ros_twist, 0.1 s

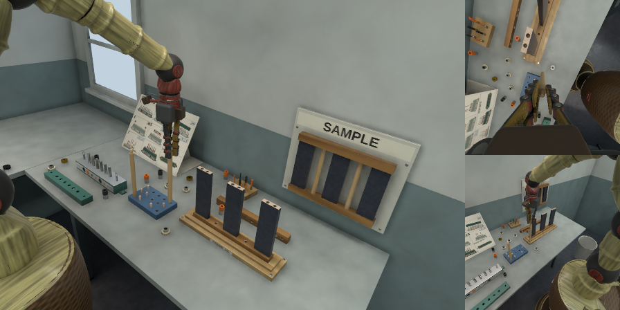R 521 -134 309, 0 1 -100, -98 -18 0, 14. Base. Camera -219 -688 812, 80 35 -48, 44 -89 9

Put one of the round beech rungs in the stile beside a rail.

twist: {linear: {x: 0.019, y: -0.268, z: 0.014}, angular: {x: -0.06, y: -0.03, z: 1.25}}
gripper: {position: 0.000}
cmd_vel: {linear: {x: 0.000, y: 0.000}, angular: {z: 0.00}}
